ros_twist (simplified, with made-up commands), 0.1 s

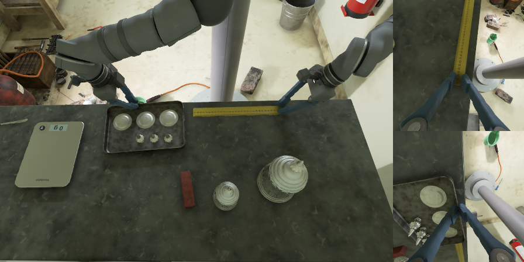R 382 -412 896, -6 25 -97, -99 7 8, 2. L 467 84 880, -6 -48 -88, -99 13 0, 12. Camera 828 -228 1523, -44 2 -90, 14 99 -4

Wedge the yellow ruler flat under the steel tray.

right_twist: {linear: {x: 0.000, y: 0.000, z: 0.000}, angular: {x: 0.00, y: 0.00, z: 0.00}}
right_gripper: {position: 0.000}
left_twist: {linear: {x: 0.000, y: 0.000, z: 0.000}, angular: {x: 0.00, y: 0.00, z: 0.00}}
left_gripper: {position: 0.012}
